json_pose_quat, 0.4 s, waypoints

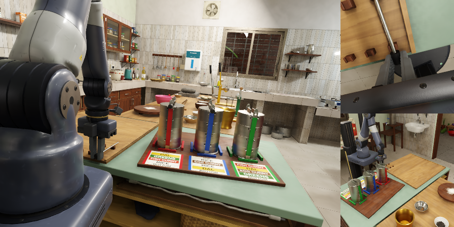R 335 11 26, 1 0 -100, -22 -98 -1, 14. Base. Camera -252 -233 316, 98 3 -22, 5 -99 9
{"arm": {"position": [0.335, 0.011, 0.026], "rotation": [0.003, -0.994, 0.110, -0.003], "gripper": 0.014}, "base": [0.000, 0.000, 0.000]}

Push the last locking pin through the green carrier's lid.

{"arm": {"position": [0.322, -0.075, 0.137], "rotation": [0.000, -0.995, 0.099, -0.005], "gripper": 0.007}}
